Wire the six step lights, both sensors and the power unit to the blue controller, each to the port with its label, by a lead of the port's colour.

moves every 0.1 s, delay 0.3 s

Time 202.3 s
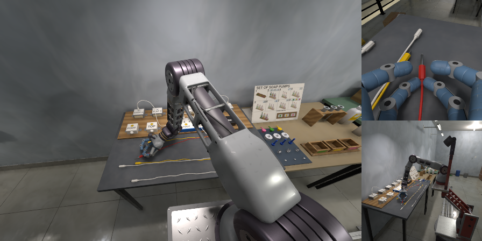C545 R444666344425550458451500587022t518481631i518519630m482509649r482491649e505546343 E494545

Rm500499497r500503496
Rm500500497r500501497
Rm500500497r500501497
Rm500499496r500502496
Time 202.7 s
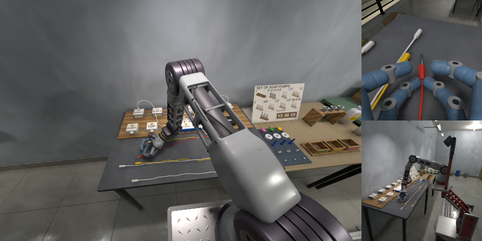C545 R444666344425550458451500587022t518481631i518519630m482509648r482491648e505546343 E494545

Rm500496496r500504496
Rm500493497r500506497
Rm500491500r500507500
Rm500485494r500515493
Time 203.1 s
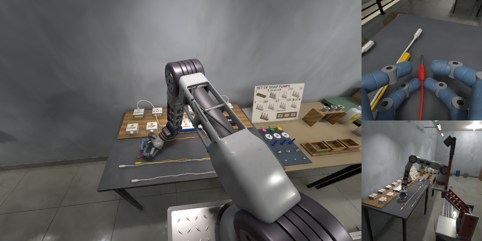C545 R444667344425550458451500587022t518481631i518519630m482511645r482491645e505546343 E494545

Rm500480489r500519489
Rm500481488r500520488
Rr500519489
hold
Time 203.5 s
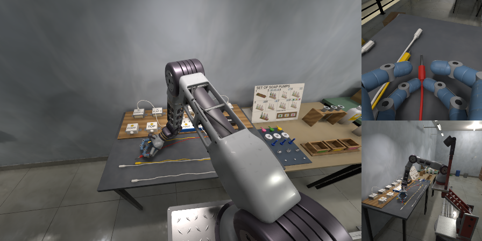C545 R444667344425550458451500587023t518481631i518519630m482508645r482491645e505546343 E494545

hold
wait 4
R500494500
R500487500
R500479500
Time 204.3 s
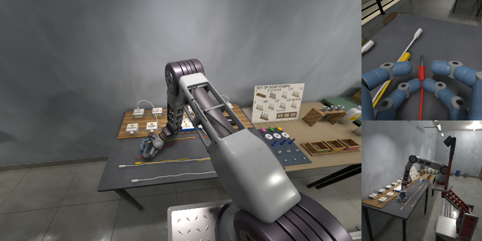C545 R444667344425550458451500587023t518481631i518519630m482509645r482491645e505546343 E494545

R500475500
R500477500
R500484500
R500492500
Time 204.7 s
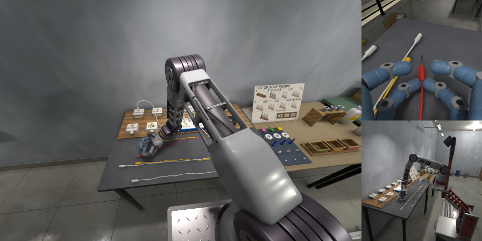C545 R444660344425550458451500587023t518481631i518519630m482509645r482491645e506538341 E494545

hold
hold
R507495504500499498500
R517489509501498496500
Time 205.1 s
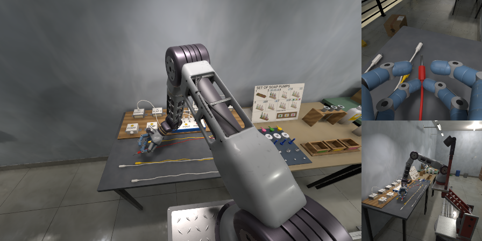C545 R444654344425550458451500587023t518481631i518519630m482509645r482491645e507535340 E494545

R529482514502497493500
R537478516503497490500
R542476518504498488500
R544478518505498488500
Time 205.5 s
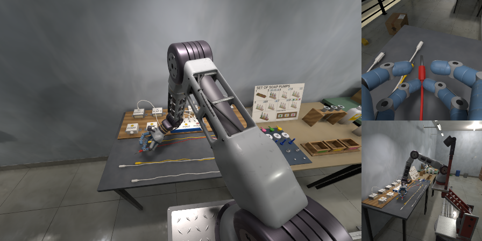C545 R449651346428554457449501586023t518481631i518519630m482509645r482491645e512529339 E494545

R545479518505498488500
R545480518505499487500
R546482518505500487500
R547484518505501487500
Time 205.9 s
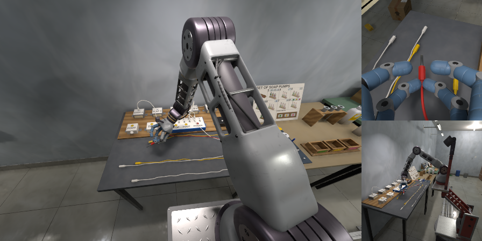C545 R468642354439568459447504585023t518481631i518519630m482509645r482491645e523516335 E494545

R547485517505501487500
R547485517506502487500
R547486517506502487500
R548488517506502487500
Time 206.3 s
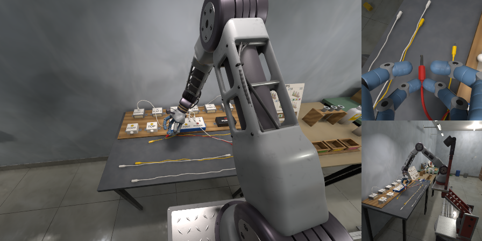C545 R489634362453581465449507586023t518481631i518519630m482509645r482492645e532506330 E494545

R548489517506503487500
R548489516506503487500
R548490516506503487500
R548491516506504487500
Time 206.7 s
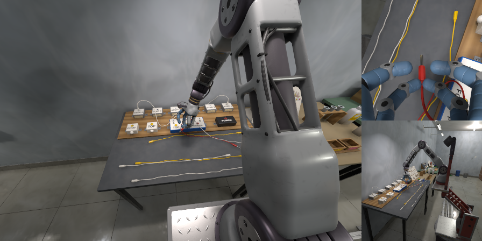C545 R510629370468591474454509588023t518481631i518519630m482509645r482492645e540499325 E494545

R549492516506504487500
R549493516506504487500
R549494516506504488500
R549495516506503488500
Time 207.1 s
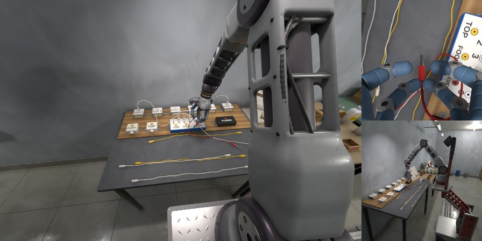C545 R532625378484597484461508592023t518481631i518519630m482509645r482492645e546495321 E494545

R549497516505503488500
R548498516505504488500
R549500515506504488500
R550501515506504488500
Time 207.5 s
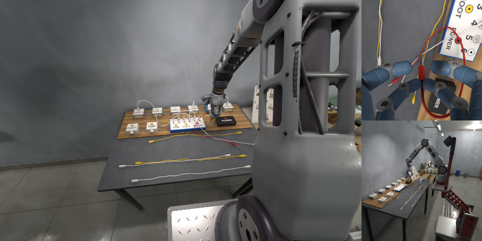C545 R554622385501600494467506594023t518481631i518519630m482509645r482492645e552495321 E494545

R550501515505503488500
R549500515505503489500
R548500515506502488500
R544502517507501488500
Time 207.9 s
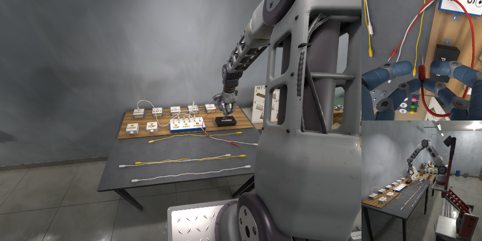C545 R576622392518598501474504596023t518481631i518519630m482509645r482492645e558497322 E494545

R529507520506497488500
R510513523505493489500
R485520523503489490500
R469523522502487492500
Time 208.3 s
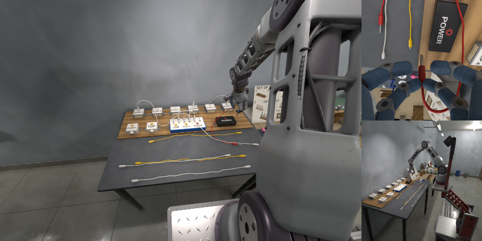C545 R596622400534594509476499597023t518481631i518519630m482509645r482492645e563501326 E494545

R464527520501487494500
R469530516501489496500
R481529511501493498500
R494523505500497499500
